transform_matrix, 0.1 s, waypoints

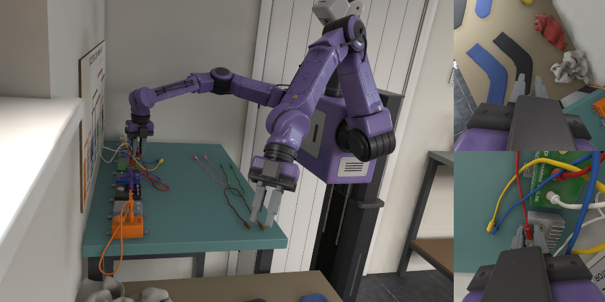R 640 -323 871, 3 -10 -99, 97 24 1, 21. L 466 445 993, 34 42 -84, 77 -64 -1, 20. Base. Camera 777 1058 1349, -32 -90 -31, -95 30 11
right matrix: -0.242 0.970 0.032 0.640 0.965 0.244 -0.100 -0.323 -0.104 0.006 -0.995 0.871; gripper: 0.021
left matrix: 0.539 0.769 0.344 0.466 0.643 -0.639 0.422 0.445 0.544 -0.006 -0.839 0.993; gripper: 0.020
base: 0.000 0.000 0.000

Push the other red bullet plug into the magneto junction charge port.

right matrix: -0.242 0.970 0.032 0.640 0.965 0.244 -0.099 -0.323 -0.104 0.006 -0.995 0.871; gripper: 0.000
left matrix: 0.542 0.765 0.347 0.466 0.638 -0.644 0.422 0.445 0.547 -0.008 -0.837 0.993
